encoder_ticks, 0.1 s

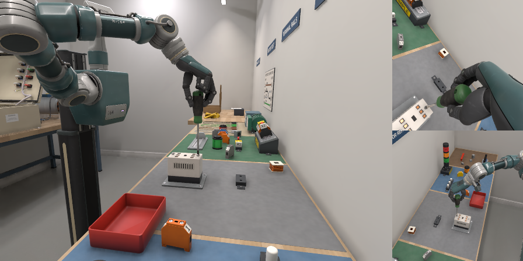R joints 129 54 -110 113 95 -61 30, 513 -121 259, 2 -3 -100, 87 49 0, 24, tips 14 26 124, 24 66 125, 6 65 125, -11 43 56, -22 42 50. Torso joints 599. Base. Camera 713 -770 302, -30 94 -19, 95 30 0
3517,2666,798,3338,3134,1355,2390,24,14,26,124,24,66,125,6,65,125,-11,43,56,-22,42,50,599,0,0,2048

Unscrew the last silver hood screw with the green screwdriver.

3387,2691,928,3253,3305,1336,1979,9,17,51,117,21,51,119,6,57,122,-11,44,56,-22,42,50,597,0,0,2048
